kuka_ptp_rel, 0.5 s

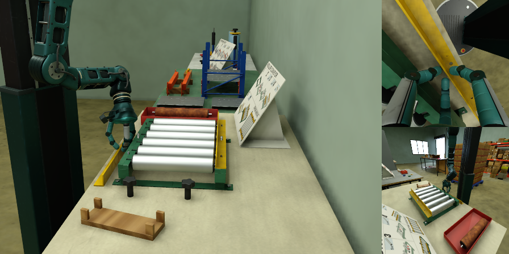R joints -83 -21 105 -34 -101 -70, 148 120 42, -5 -3 -100, -87 50 3, 20, tips 0 -18 153, 16 9 152, -16 9 153. Torso joints 834. Base. Camera 1078 -813 551, -53 78 -32, 82 57 1

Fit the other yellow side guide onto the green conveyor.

PTP_REL {A1 0.01, A2 0.24, A3 -1.30, A4 0.10, A5 0.88, A6 0.60}
GRIP(10.6)
SET_thumb({thumb_x 0.0, thumb_y 5.7, thumb_z -0.2})
SET_index({index_x -4.8, index_y -2.5, index_z 0.2})
SET_middle({middle_x 5.3, middle_y -3.4, middle_z 0.4})
